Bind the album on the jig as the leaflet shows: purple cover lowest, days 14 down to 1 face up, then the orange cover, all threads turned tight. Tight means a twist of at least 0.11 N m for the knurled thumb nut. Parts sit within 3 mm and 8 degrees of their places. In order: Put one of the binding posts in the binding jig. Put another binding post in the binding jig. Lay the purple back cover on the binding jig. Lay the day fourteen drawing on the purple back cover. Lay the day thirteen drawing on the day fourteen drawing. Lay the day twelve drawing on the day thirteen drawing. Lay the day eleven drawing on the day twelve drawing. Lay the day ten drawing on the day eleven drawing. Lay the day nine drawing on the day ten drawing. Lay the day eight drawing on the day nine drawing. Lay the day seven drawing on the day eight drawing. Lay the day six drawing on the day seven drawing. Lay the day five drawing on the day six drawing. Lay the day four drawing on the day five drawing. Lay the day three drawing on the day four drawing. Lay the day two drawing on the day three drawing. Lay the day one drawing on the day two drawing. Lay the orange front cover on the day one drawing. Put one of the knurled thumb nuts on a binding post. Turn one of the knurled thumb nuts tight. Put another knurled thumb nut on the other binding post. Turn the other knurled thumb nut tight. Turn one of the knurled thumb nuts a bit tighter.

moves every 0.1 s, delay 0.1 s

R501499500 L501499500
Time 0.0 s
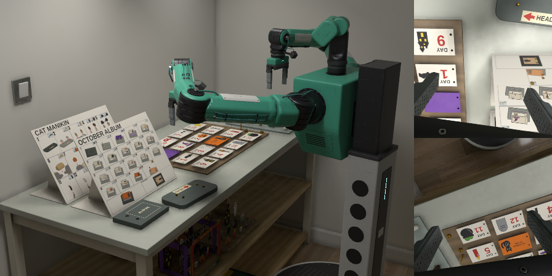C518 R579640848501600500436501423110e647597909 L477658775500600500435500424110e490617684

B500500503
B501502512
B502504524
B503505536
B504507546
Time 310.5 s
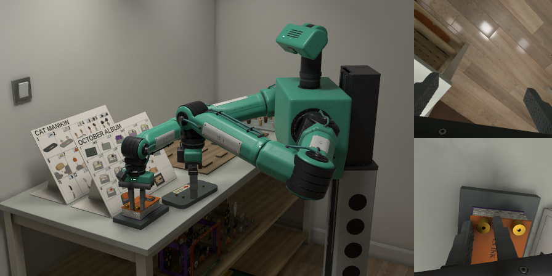C518 R442705671500600501401500511025e488651752 L491658609500600500502500400110e563624553

R501499501500446500500
R501499502500446501500
R501498501500446501500
R501498501500447500500
R501498501500447500500
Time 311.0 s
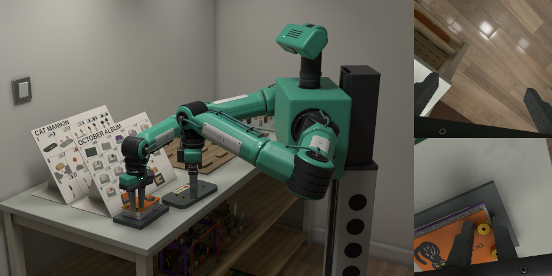C518 R442705671500600500449500414025e487647753 L491658609500600500502500400110e563624553

R502499501500446500500
R502499501500446500500e501501496
R501499501500446501500
R501500501500446501500
R501499501501451500500
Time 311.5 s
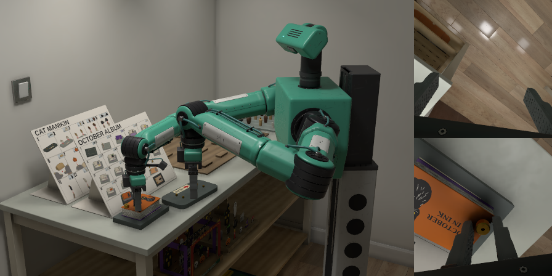C518 R442705671500600500547500412025e487646753 L491658609500600500502500400110e563623553

R500498501500469500500
hold
hold
hold
R502499501500523500488
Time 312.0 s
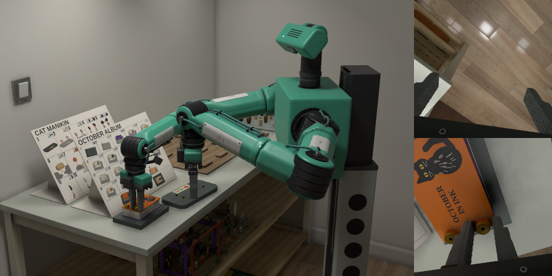C518 R442705671500600500577499436025e487645753 L491658609500600500502500400110e563623553

R502499501500546500500
R501499501500553500500
R501499502500554500500
R501499502500554500494e502507497
R501499502499554499500
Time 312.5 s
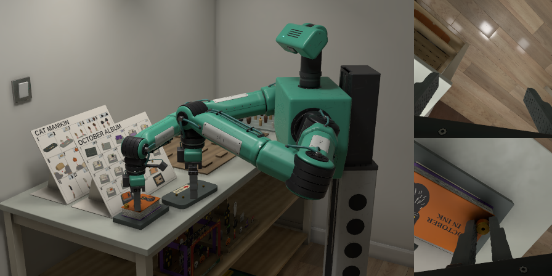C518 R442705670500600500511500401017e487646753 L491658609500600500502500400110e563623553

R501499501499553499500
R501499501500554500500
R502499501500554500500
R502499502500554500500
R501499502500553499500
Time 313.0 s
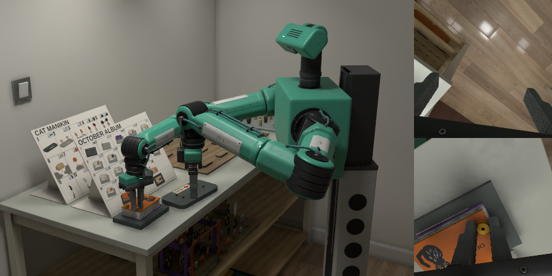C518 R442705670500600500420500440016e488649753 L491658609500600500502500400110e563623553

R501500501500554499500
R502500501500554500500e503509496
R502500501500553500500
R501500501499553500500
R501500501500554500500
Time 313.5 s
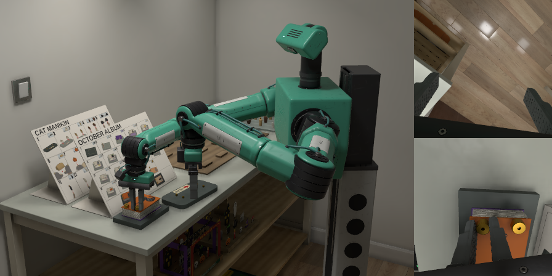C518 R442705671500600500407500537016e488652752 L491658609500600500502500400110e563624553

R501500501500554500500
R501500501500553500500
R501500502500553500500
R501500502500554500500e504509496
R501500502500554500500
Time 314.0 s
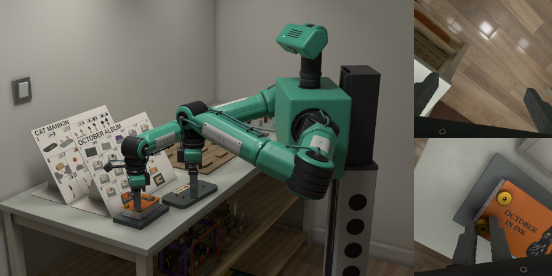C518 R442705671500600500494500600016e489655751 L491658609500600500502500400110e563624553

R502500501500554499500
R502500501500554499500
R502500502500554500500
R502500502500554500500
R501500502500553499500
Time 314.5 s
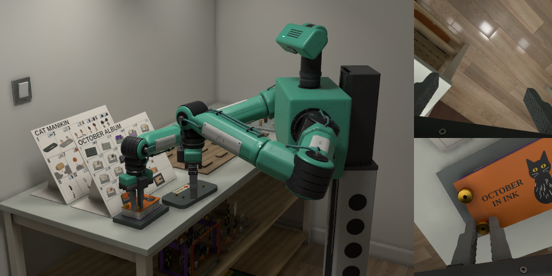C518 R442705671499600500583501555016e490659750 L491658609500600500502500400110e563623553

R501500501500553499500e505508492
R501500501500546500510
R502500501500508500509
R501499501500467500500
R501498501500450500500
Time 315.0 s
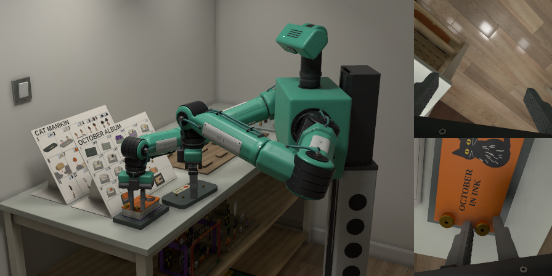C518 R442705671500600500600500504025e491661749 L491658609500600500502500400110e563624553

R501498501500446500500
R501498501500446501500
R501498501500446501500
R501499501500446500500e499495498
R501499501500447500500
